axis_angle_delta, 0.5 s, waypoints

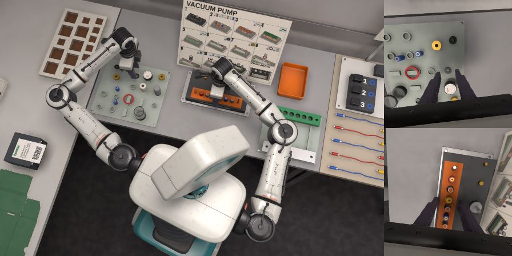R 471 88 902, 0 1 -100, 98 22 0, 56. L 421 450 905, 0 0 -100, 95 31 0, 40. Base. Camera -69 -76 2267, 26 14 -96, 45 -89 -1

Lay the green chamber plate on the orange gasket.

right position: 0.6 -2.6 3.3; rotation: -0.49 -0.52 0.69 0.6; gripper: 6.2
left position: 0.0 0.0 0.0
base: 0.0 0.0 0.0
